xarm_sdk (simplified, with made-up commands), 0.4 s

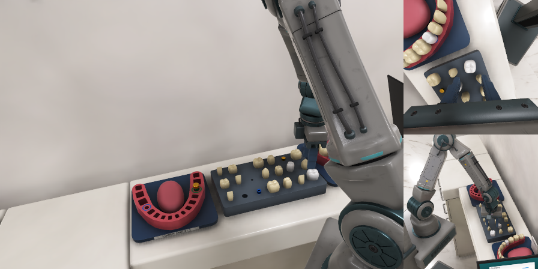R 271 -312 105, 1 0 -100, -50 87 -1, 42. Base. Camera 77 379 627, 54 -66 -52, -81 -58 -11
arm.set_servo_cartesian([270.8, -311.9, 105.0, -179.6, 0.7, -149.9])
arm.set_gripper_position(328)
base.move(0.0, 0.0, 0.0)

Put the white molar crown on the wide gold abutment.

arm.set_servo_cartesian([259.4, -320.7, 102.8, -179.9, 0.0, -153.0])
